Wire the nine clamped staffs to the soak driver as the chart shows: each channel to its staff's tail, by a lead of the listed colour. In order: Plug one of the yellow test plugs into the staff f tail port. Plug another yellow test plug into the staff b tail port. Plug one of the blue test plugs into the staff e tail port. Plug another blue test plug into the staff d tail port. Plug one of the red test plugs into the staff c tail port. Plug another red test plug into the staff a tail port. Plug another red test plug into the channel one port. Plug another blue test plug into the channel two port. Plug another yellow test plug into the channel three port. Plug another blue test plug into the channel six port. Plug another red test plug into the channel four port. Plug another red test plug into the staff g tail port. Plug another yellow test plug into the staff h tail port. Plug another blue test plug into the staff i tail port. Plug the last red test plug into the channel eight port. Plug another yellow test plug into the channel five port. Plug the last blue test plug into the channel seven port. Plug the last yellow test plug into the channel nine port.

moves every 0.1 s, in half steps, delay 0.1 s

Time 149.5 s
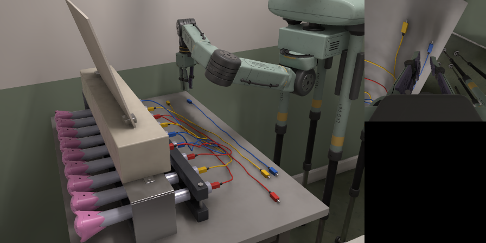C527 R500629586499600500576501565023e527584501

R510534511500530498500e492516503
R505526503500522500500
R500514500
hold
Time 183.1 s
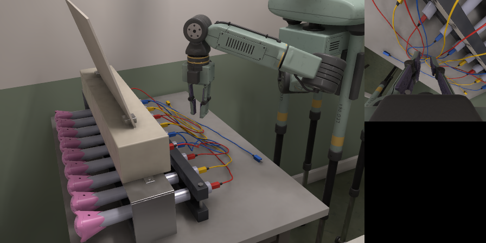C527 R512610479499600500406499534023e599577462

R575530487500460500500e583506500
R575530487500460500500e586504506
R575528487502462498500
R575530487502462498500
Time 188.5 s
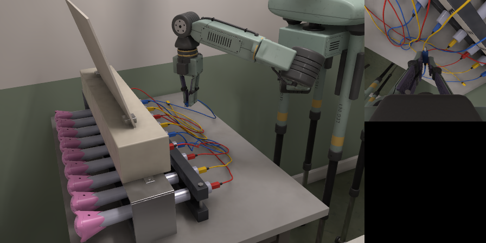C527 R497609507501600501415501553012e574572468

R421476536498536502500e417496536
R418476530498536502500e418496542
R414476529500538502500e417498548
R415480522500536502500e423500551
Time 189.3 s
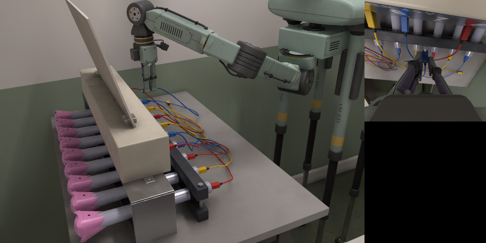C527 R462602517501600500454500589012e541573489

R452520494500514502500
R475514494
hold
hold
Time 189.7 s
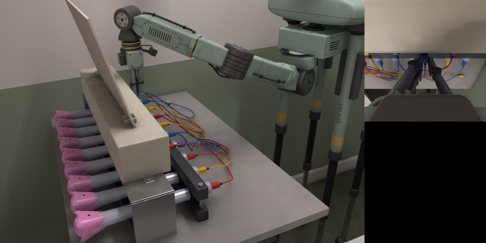C527 R455605516500600500460500592012e536575493

hold
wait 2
R498500498
R495500495498498500500
R491502493
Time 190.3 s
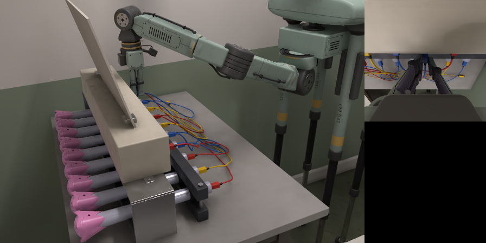C527 R455605516500600500460500591012e536575493

R491500493
R489500496
R489500496
R489500494
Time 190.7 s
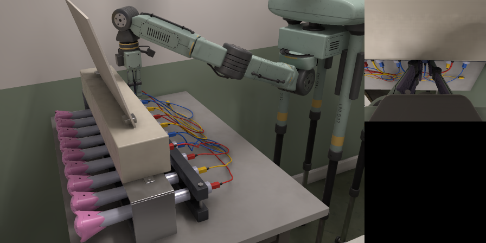C527 R453605515501600500459500591012e535576495

R487500492
R485502492
R482502491
R480502489
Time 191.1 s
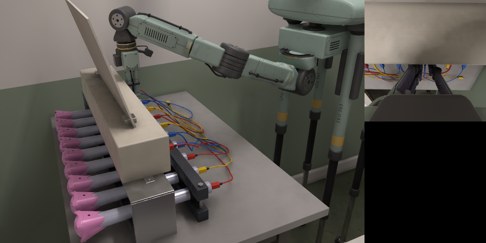C527 R451605514501600500459501591012e533576497

R482502491
R478502488
R500502498499500504500
R500502498
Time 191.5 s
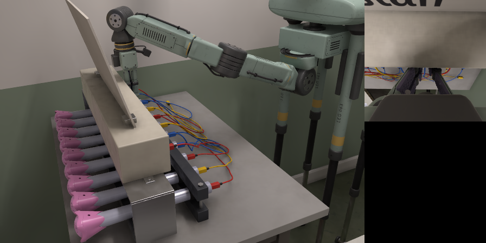C527 R451605514503600501459501591012e533576498

hold
hold
hold
hold
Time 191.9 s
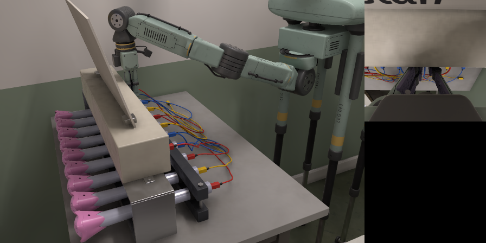C527 R451605514501600500459500591012e533576497

R500500498498498502500
R502500498
hold
R502500498500500500500
hold
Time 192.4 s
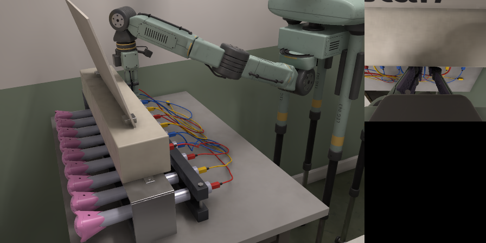C527 R451605514500600500459500591012e534576496

hold
R502500500500500500511
hold
hold
hold
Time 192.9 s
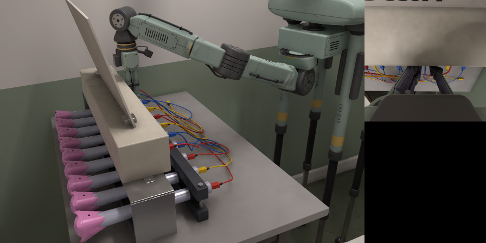C527 R451605514500600500459500591023e534576496

R506488501
R515466508
R524456522500508500500
R530466544500522500500
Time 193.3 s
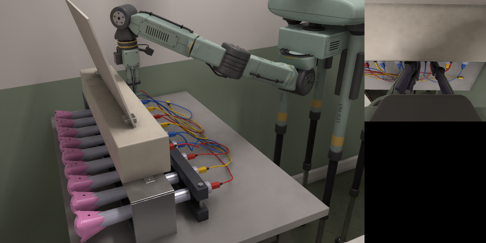C527 R453601515500600500459500591023e535574496

R530484558500532498500e510488498
R527500566500536498500e506494499
R526510569500538500500
R524516569502540500500
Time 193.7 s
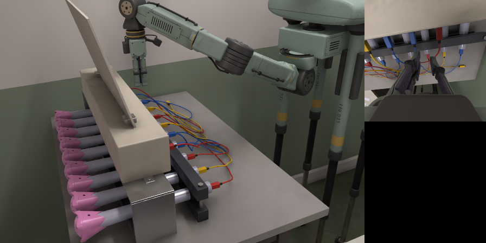C527 R459598527500600499482501598023e536572495

R521518567502538498500
R522518571502538498500
R522518569500538500500e489510508
R522518569502540500500e489506510
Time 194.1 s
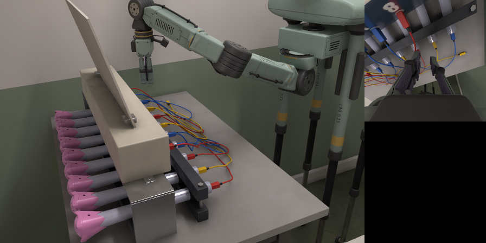C527 R464602542500600499510501600023e534575496

R521518567502538500500
R519520568500538500500
R521524567500538500500
R521526567500540498500
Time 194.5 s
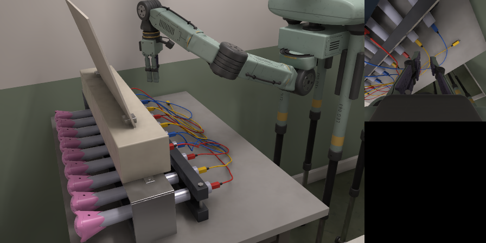C527 R469606556499600499537501593023e531577500

R521530563502540498500
R518534562502538500500e481516519
R518538562502538500500e483516519
R518540558500536500500
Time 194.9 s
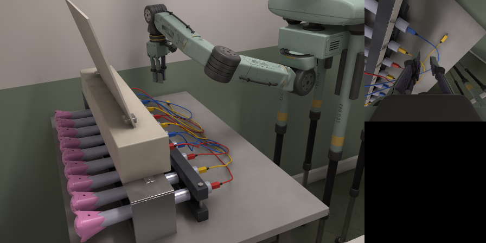C527 R473613570500600500562500578023e526581504

R517544554500536500500
R517548552500538500500e489508516
R513554542500538500500e494502511
R509560529500538500500e493514505
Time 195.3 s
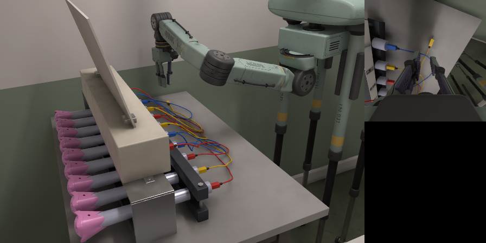C527 R477623581500600499581501558023e524584508

R505560515502534500500
R501548506502524500500
R502528500502514500500
R500512500500508500500
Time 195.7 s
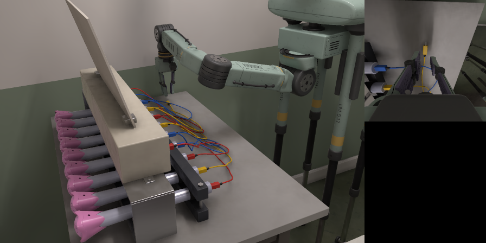C527 R478634584500600500592500539023e522589507

R500504500500502500500
R500500500
hold
hold
hold
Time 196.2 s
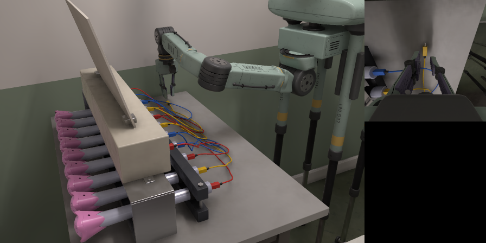C527 R478635584500600500593500538023e522590507

R500512500500502500500
R500526498
R500536498500502500500
R500538498500502500500e499516494
R500534500e499512496
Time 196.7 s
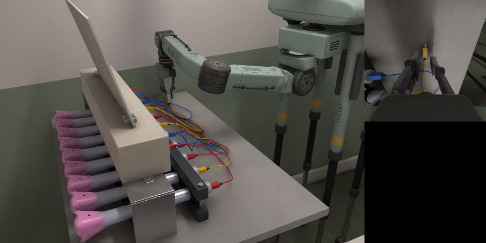C527 R478640584500600500593500536023e522593506

R500524500e500506498
R500512500e500506498
hold
hold
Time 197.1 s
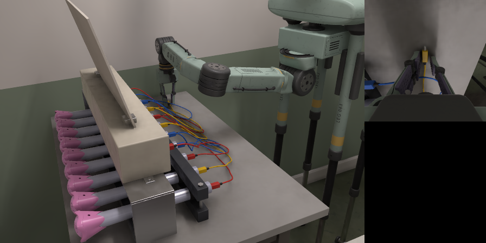C527 R478645584500600500593500536023e522594506

hold
R500500500500502500477
hold
hold
hold
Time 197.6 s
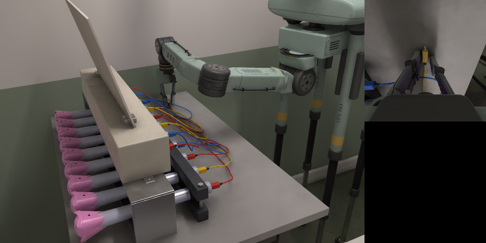C527 R478645584500600500594500535016e522594506

hold
hold
hold
hold
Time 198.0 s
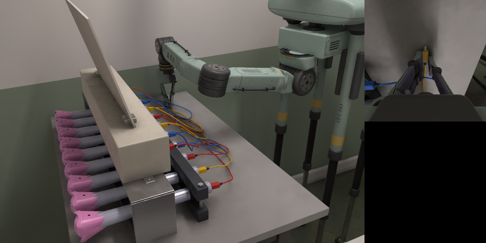C527 R478645584500600500594500535012e522594506

R502476498500498500500
R501452494500494500500
R503440491500480500500
R503442491500468500500e510462500
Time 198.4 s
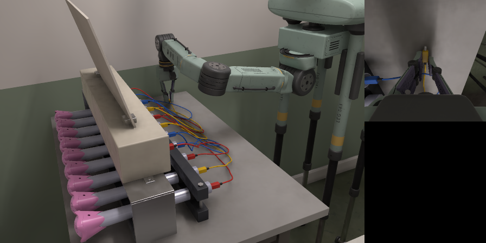C527 R478638583500600500592500538012e522591506

R498442490500462500500e512458500
R496442488500462500500
R493442485500460500500
R488446480500460500500
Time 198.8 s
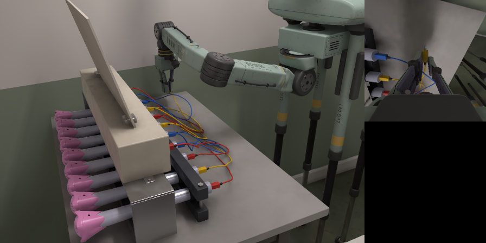C527 R477626581500600500578500562012e525583506

R482452475500462500500
R475456472500462500500
R473460470500462500500e509472505
R470462468500462500500e511470504
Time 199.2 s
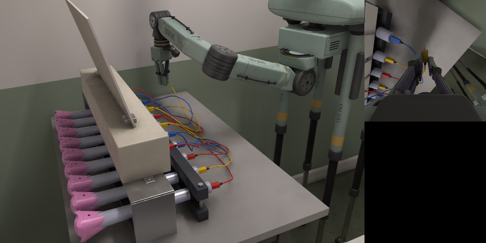C527 R473616575500600500557500582012e527578506

R470464465498462500500
R467466463500460500500
R465468461500460500500
R465472461498462500500
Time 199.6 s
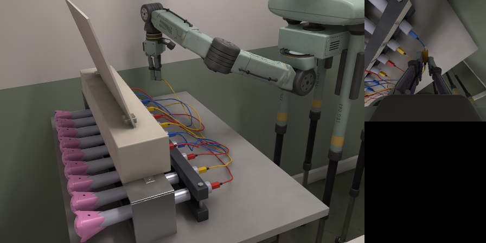C527 R467608568500600501531499595012e528573507

R465476461498462500500
R463478462500462500500
R461482460500462502500e500486512
R461486460498462502500e500486514
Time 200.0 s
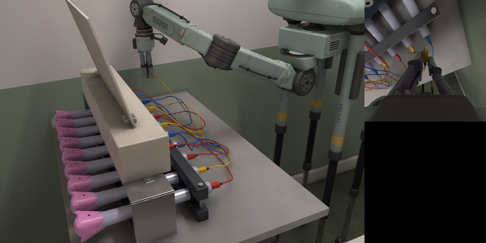C527 R459603560501600501504499600012e528571510

R461488460498462500500
R459494460500462500500
R457506463500462502500
R458514465498462502500
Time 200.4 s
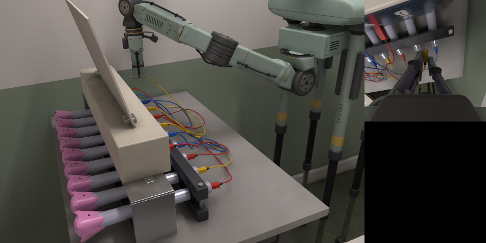C527 R450601551501600500476500597012e526571514

R461520472498472500500
R468518479498486500500
R482510489
hold
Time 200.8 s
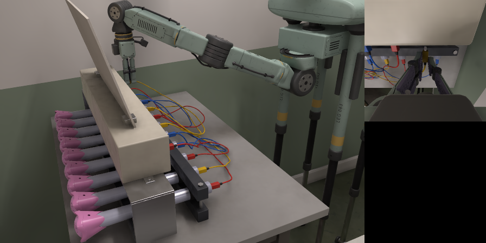C527 R443605545501600500460501592012e523574518

R500500500500500502500
hold
hold
hold
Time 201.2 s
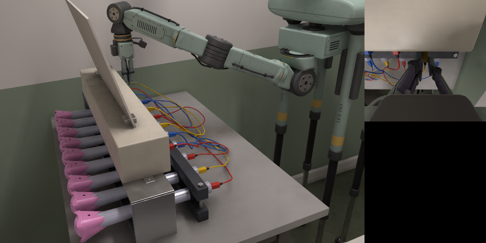C527 R443605545500600500460500592012e523574517

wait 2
R496500499500498500500
R491502495500494498500
R489502496
R487500496500498500500
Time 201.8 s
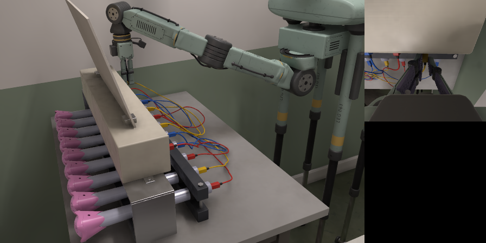C527 R441605545501600500458500591012e522574520

R489498496
R489500494
R487500494
R485500494
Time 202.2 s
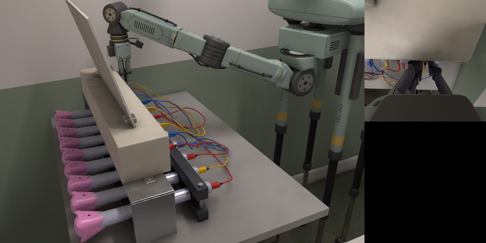C527 R440605544501600500457500590012e521575523

R483502493
R480502491
R480502491
R480502491
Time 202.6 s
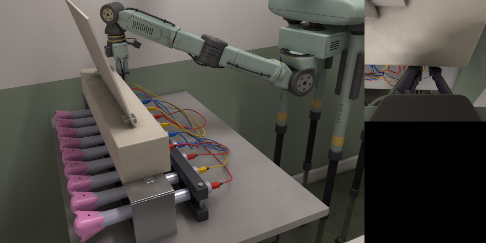C527 R438605543502600500458501591012e520576528

R498502500500500502500
R500502500499500504500
hold
hold
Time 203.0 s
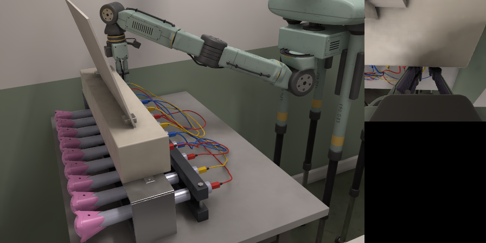C527 R438605543501600500458501591012e520575525

hold
hold
R500500500500500502500
R502500502
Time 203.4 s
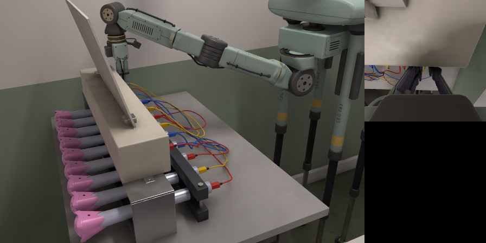C527 R438605543501600500458500591012e520575525

R502500502500500502500
hold
hold
R502500502500500498511
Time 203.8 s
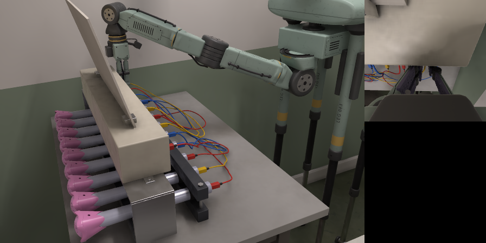C527 R438605543500600500458500591012e521575523

hold
hold
hold
R502496500
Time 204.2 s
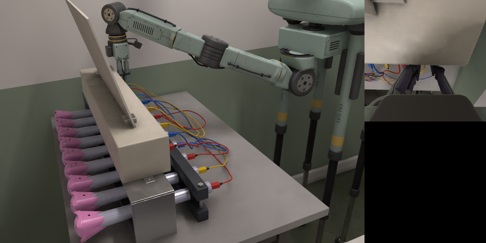C527 R439605544501600500458500591023e521575524

R509478503
R524460508
R553454511
R579460513500500500537e546468421
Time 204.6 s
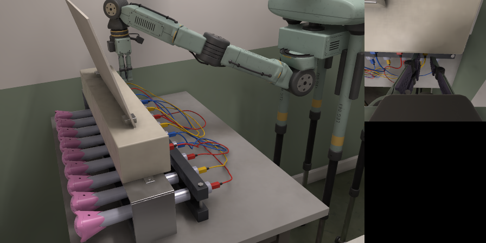C527 R444599545500600500458501591023e523572520

R597474510e557472407
R609488510e559480407
R609496510502502498500e557488419
R611500510e559490427
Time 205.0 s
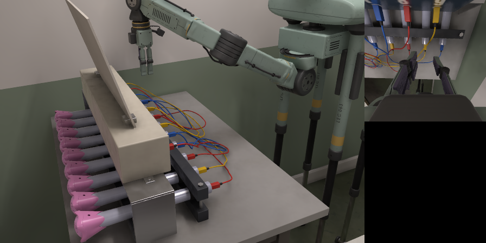C527 R465595547499600499458500591047e536567501

R611500510e556494436
R609498510e556492444
R609500510e557492450
R607500508e554494457
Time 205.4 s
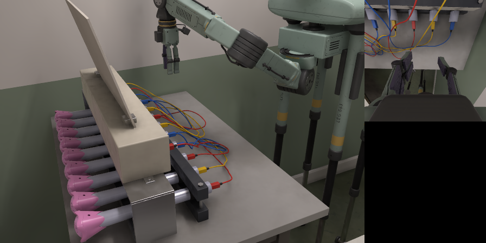C527 R488595549499600499458500591060e548565489

R609500508501502496500e554496459
R609498510e553496463
R609500510e551498467
R603500509e548498472
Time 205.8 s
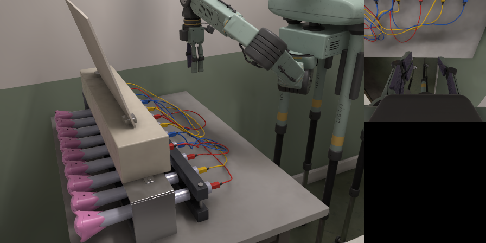C527 R511595551499600500459500591060e559564481

R580500507
R560500506502502498500
R531500503
hold
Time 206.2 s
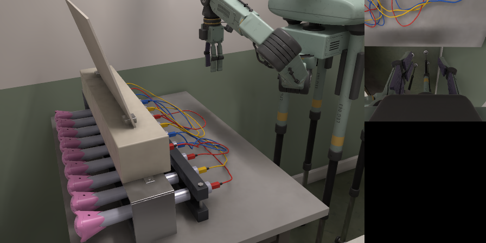C527 R524595552500600500460500592060e565564477

hold
hold
hold
hold
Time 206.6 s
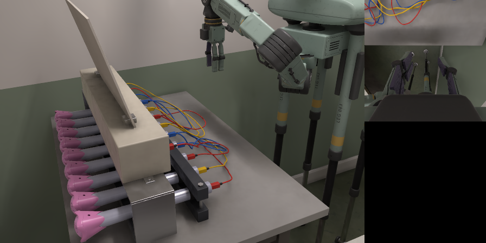C527 R524595552500600500460500592060e565564477

hold
hold
hold
hold
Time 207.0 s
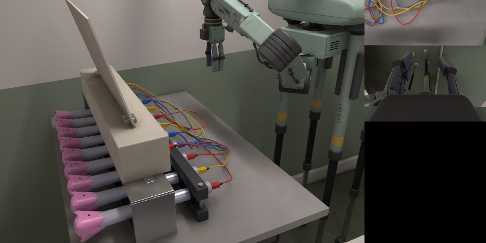C527 R524595552500600500460500592060e565564477

hold
hold
